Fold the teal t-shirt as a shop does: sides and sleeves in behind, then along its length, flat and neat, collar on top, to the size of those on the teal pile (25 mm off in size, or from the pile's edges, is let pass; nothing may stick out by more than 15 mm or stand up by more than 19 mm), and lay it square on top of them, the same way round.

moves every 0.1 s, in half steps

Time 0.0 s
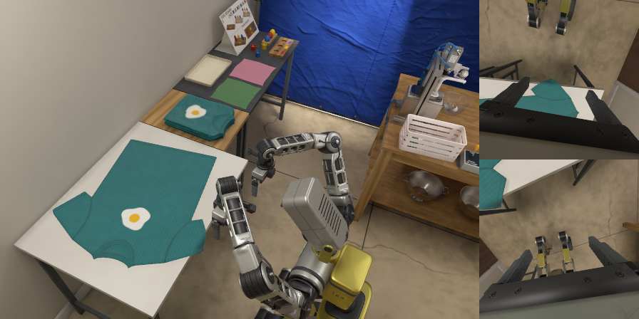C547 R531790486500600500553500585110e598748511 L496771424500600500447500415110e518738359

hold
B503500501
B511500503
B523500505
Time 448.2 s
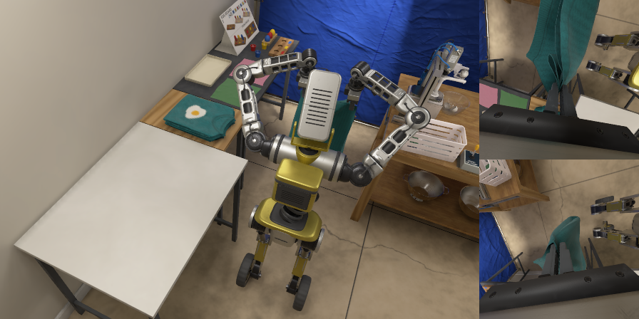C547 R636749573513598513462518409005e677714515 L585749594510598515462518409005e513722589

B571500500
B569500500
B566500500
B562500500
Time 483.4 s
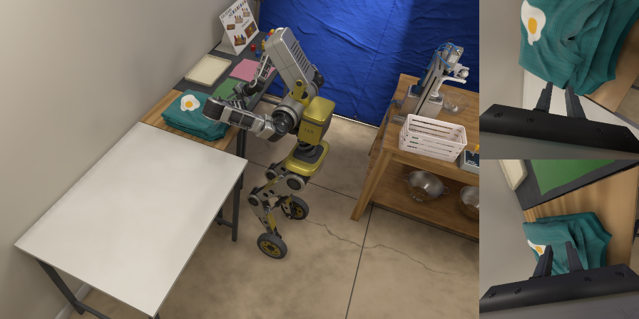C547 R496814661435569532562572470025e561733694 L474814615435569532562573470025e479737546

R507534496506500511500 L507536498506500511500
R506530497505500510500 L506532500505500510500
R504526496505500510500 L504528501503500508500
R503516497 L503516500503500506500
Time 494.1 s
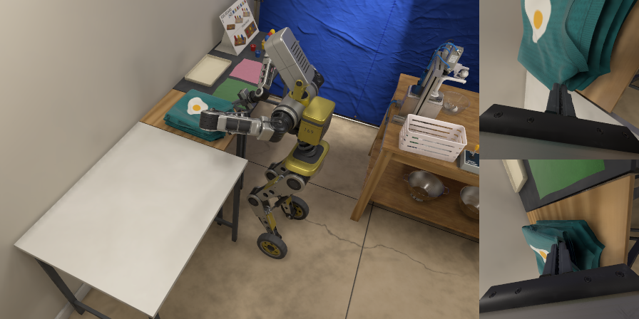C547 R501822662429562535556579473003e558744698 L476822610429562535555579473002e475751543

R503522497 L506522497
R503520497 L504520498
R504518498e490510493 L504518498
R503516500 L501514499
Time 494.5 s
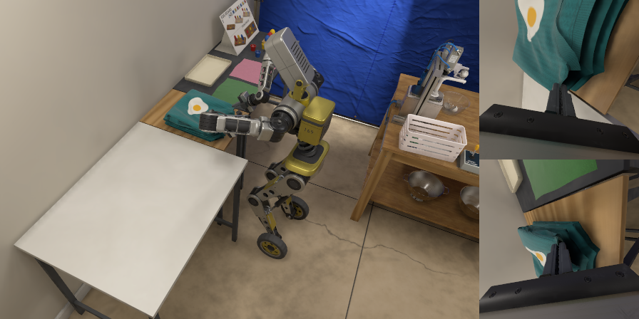C547 R502826662429562535556579473003e556747697 L477826610429562535555579473002e474755545

L501508499
L500504500
hold
hold
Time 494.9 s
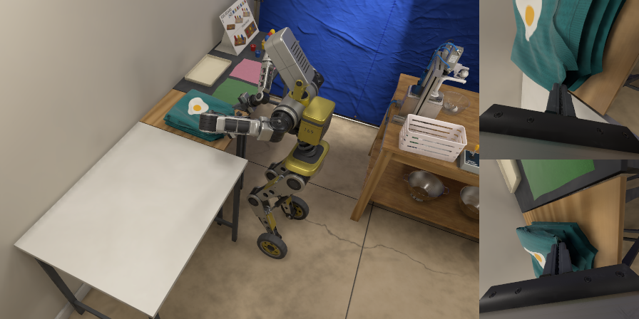C547 R502827662429562535556579473003e556747697 L477827609429562535556579473002e474756545

R497496500500500500510 L499496501500500500510
R496494502500500500517 L496492502499500501517
R494492503 L494492503
R494494503 L494494503e500486500
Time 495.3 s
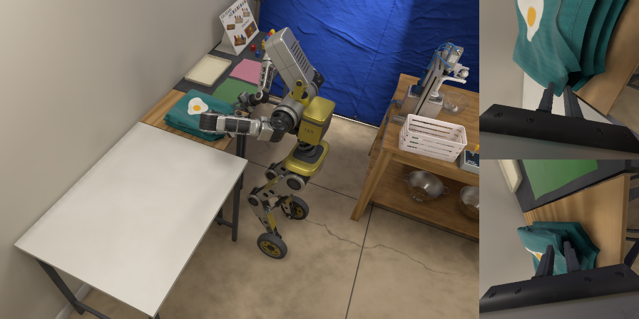C547 R501826662429562535556579473020e556747697 L476826610429561534555579473019e474755545

R496496502
R500498500 L500498500
R506500497499500499500 L506500497500500497500
R511500494497500497500 L513500495498500496500
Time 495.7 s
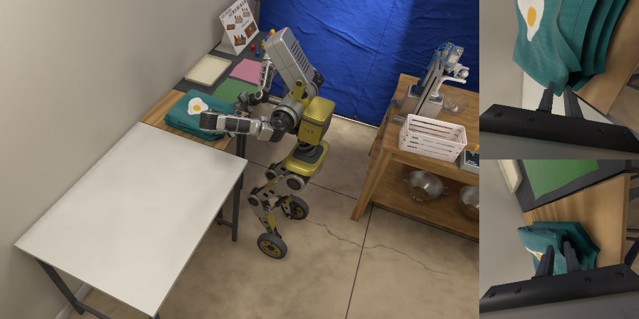C547 R501826662430562534556578473020e556746697 L477826610430562534556578473019e475754545

R517498491497500494500 L517498494497500494500
R520498491497500492500 L518498492497500492500
R518496492495500490500 L518496490494500489500
R518492492494500489500 L518492490493500488500
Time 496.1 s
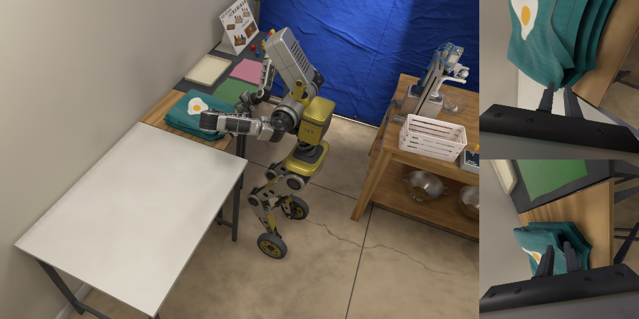C547 R505825660434568532561574470020e558745698 L481825608434568532561573470019e475752544

R515488495492500485500 L514486494494500486500
R511482497492500482500 L510482495492500485500
R506474497492500482500e524462501 L506474497491500483500
R500468500492500485500e525460499 L500468500492500482500
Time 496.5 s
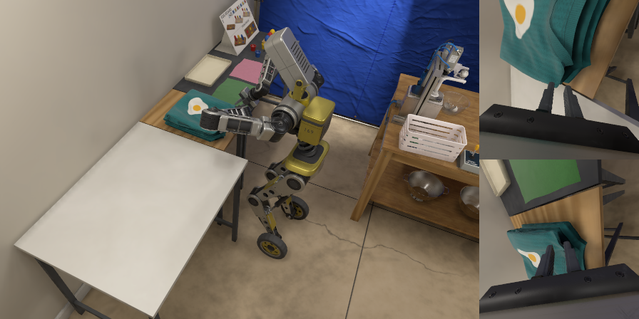C547 R507820660443577528569564467020e562738698 L483820607442577528569564466019e476747540

R493470502491498489500e527468503 L494470503495500485500
R489476503491498492500 L490476507500500489500
R485476505490498493500 L486476509502502489500
R483474503487496493500 L483472509502502486500
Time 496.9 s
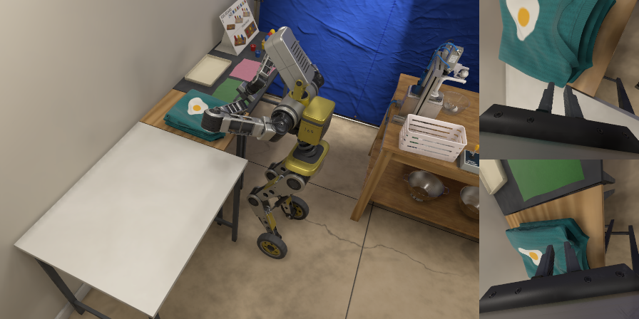C547 R505815660447582522574557464020e568733700 L480815608450582528575557466019e479743534

R479470505484494493500 L479468511504502484500
R475468506484494491500 L479466513504502481500
R471464508484494491500 L476464516505502480500
R469460507483494492500 L474462519505502480500e511488480
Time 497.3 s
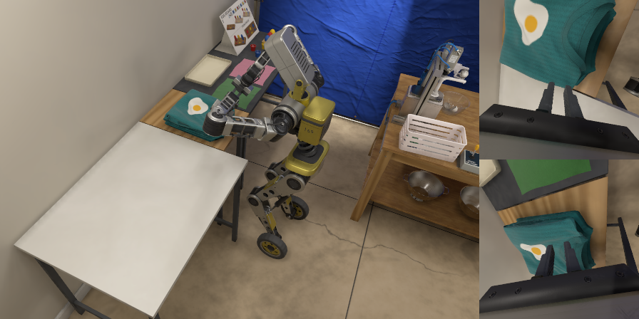C547 R499808662452587509579548461020e573731702 L476807611462587531581547466019e481741527

R466458507481494494500 L471460522504502481500
R465458508483496492500 L470458524505504483500
R461458510484496493500 L470458526507504484500
R459458508483496495500 L470458526507504484500
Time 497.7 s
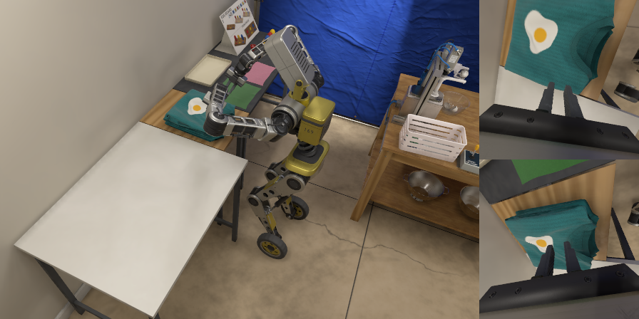C547 R491798663456590497582538458020e575732703 L469798617474590535586538466019e482740525

R459460508484496496500 L470460529508504486500
R458462510487496496500 L468462531507504487500
R458464507487496496500 L468464531505502489500
R458464507486496498500 L470466529505502489500
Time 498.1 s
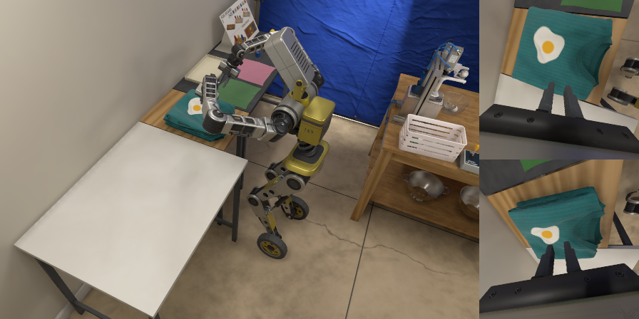C547 R482790665459590486584531456020e571735703 L463790623484590540588531465019e481740529

R461468507489498498500 L474468528505502489500
R465472505490498496500 L475470526507502490500
R469476504491498497500 L478476523504502493500
R473480505493498499500 L482480519503502494500
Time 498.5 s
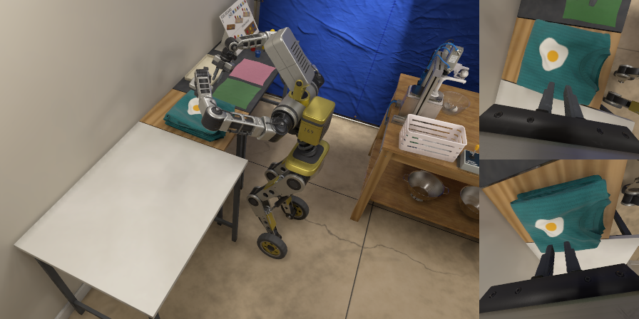C547 R475784666462590478586526456020e566737700 L458784628491590543590526465019e480740534

R485488505 L491488513503502497500
R496496502
hold
hold
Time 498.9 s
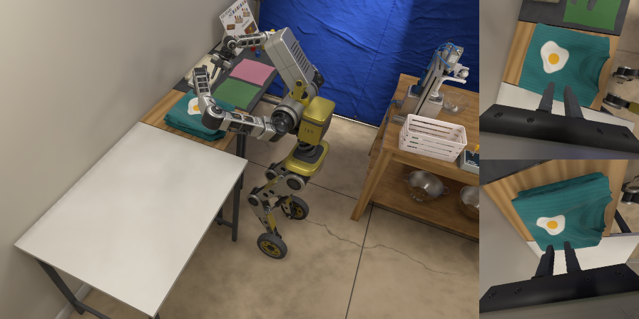C547 R474783666462590477586525456020e564738699 L457783629492589544590525464019e479740535

R492508503503502503500 L490508502500498506500
R485514508507504507497 L480516503499498510497e502494504
R478522509510504510500e496494493 L475522506499498513500
R476522511514504511500 L471522508499496518500
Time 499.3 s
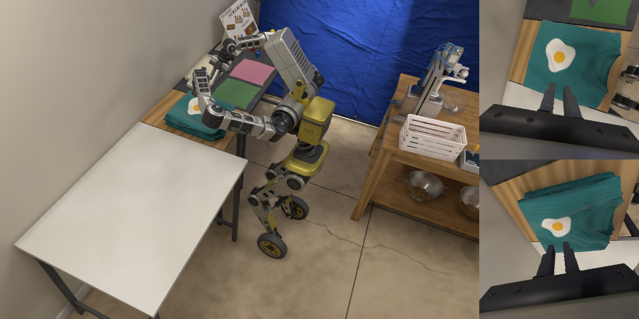C547 R470787668457589483584532455017e563737699 L453787630485589544588532465016e479739536

R473526511516504512500 L469526509501496520500
R469528512517506514495 L465528511499496521496
R468530514519506515500 L461530513499494524500
R467532515519508515500 L458532513499494524500
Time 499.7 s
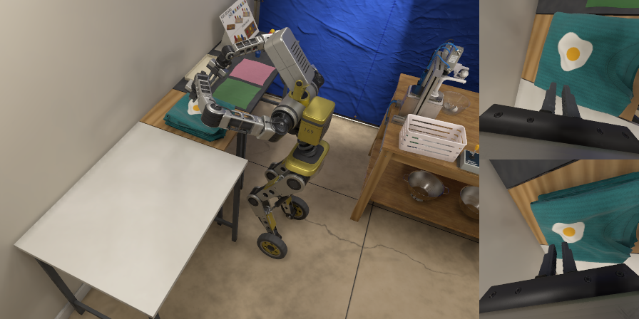C547 R464793671448585497578546457012e561737696 L445793633469585542583546468012e479740539

R465534517520508516500 L458534510501494525500
R464534515520508516497 L455532510499494527496
R464532515520506516500 L456532511499494527500
R464532515520506516500 L456534511499494527500
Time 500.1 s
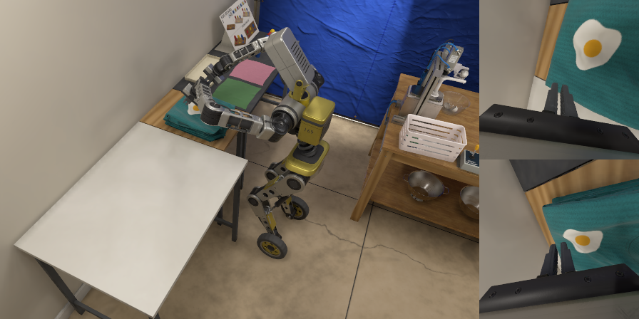C547 R456800674438578512569561462008e556737692 L436800635452578540574561471007e478742543

R465532517520506516500 L458532513499496527500
R467532515520508516500 L459530511499496524500e495512528
R468528514519508515500e471524481 L462528511499496524500e497512530
R471526511517506514492e476534488 L465526511501494523493
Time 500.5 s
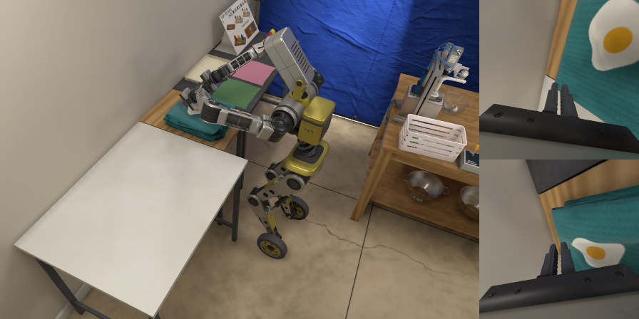C547 R449806677431568526560573468008e550740687 L427806638437568538563573473006e477745549

R473524511516504512500e477534489 L469524509499496521500
R476520511516504512500 L471522508499496518500
R479518508513504509500 L472518507499496516500
R482518508510504510500 L479518505499496513500
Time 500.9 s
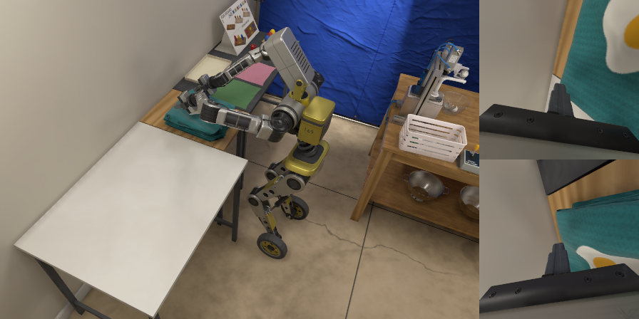C547 R444811679427559534553581474000e545747685 L421811639428559536554580475000e476749555

R490520505506502505500 L489520503500498508500
R497524500e494528503 L499524501
R500528500e496534507 L501530501
R500536500e496534504 L501536501
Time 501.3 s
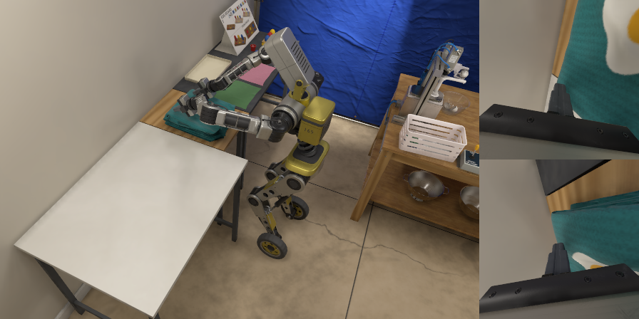C547 R443816679426557535552582475000e544753685 L420816640427558536552582475000e475753556

R500538500 L501538501
R500536500 L503538500
R500532500 L503532500
R500528500 L500526500
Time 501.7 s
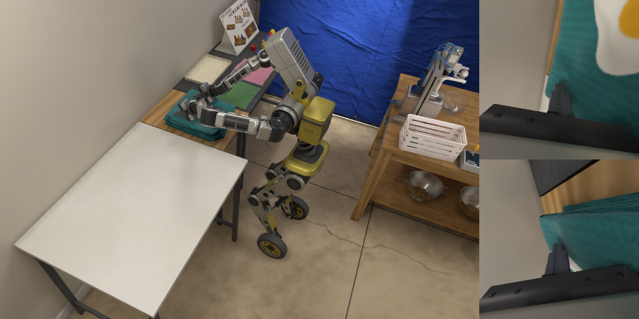C547 R443823679426557535552582475000e543758685 L420824640427558536552582475000e475758558

R500516500 L500514500
L500504500
hold
hold
R500504500 L500504500
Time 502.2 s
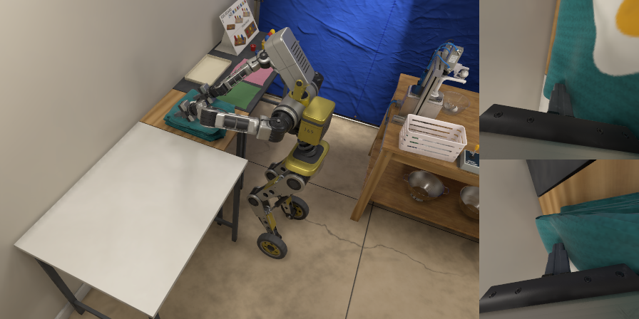C547 R443825679426557535552582475000e543759685 L420825640427558536552582475000e474759558

R500508500 L500508500
R500510500 L500510500
R500510500 L500508500
hold
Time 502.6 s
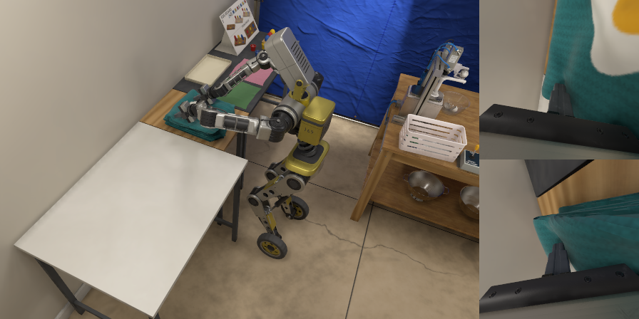C547 R443826679426557535552582475000e543760685 L420827640427558536552582475000e474760558

L500502500
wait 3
R500492500 L500492500
R500482500 L500482500
R499474501 L500474500
